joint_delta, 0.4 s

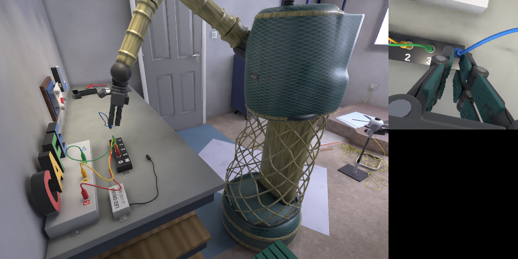R joints 130 12 13 99 -53 -20 49, 849 -201 138, 32 0 -95, -7 -100 -2, 12. Torso joints 677. Base. Camera 865 717 516, -38 -80 -46, -90 44 -2

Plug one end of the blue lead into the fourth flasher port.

R501475480506486528514489 B500500500
